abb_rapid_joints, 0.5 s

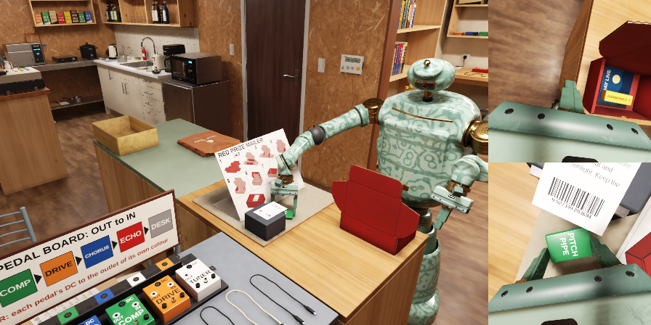R joints 79 26 -70 54 100 -84 4, 673 -218 32, 21 21 -95, 68 -73 -1, 79. L joints 65 72 -58 136 93 -97 96, 438 284 134, 41 -6 -91, 7 -99 10, 0. Torso joints 289. Base. Camera 1517 671 814, -54 -74 -42, -80 60 -2
T_ROB_R: MoveAbsJ [78.7,26.4,-69.7,53.5,99.6,-84.2,4.3], vmax, fine, tool0;
T_ROB_R: g_MoveTo 79.2;
T_ROB_L: MoveAbsJ [65.4,72.3,-58.0,135.8,93.3,-97.5,95.6], vmax, fine, tool0;
T_ROB_L: g_MoveTo 0.0;
Set_torso [288.9];
Set_base [0.0,0.0,0.0];

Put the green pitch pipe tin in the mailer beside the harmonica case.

T_ROB_R: MoveAbsJ [83.7,28.8,-68.8,58.9,104.5,-92.5,10.8], vmax, fine, tool0;
T_ROB_R: g_MoveTo 73.5;
Set_base [0.0,0.1,0.0];
